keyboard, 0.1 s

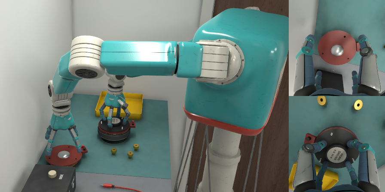R -73 722 1242, 1 100 0, -96 1 27, 70, tips 0 -42 124, 41 0 123, 0 42 123, -42 0 123. L -243 724 1062, 0 100 0, 48 0 87, 126, tips 0 73 123, 73 0 123, 0 -73 123, -73 0 123. Base. Camera 801, 3 44 90, 100 -7 0

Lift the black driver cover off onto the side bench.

R> f1 x1
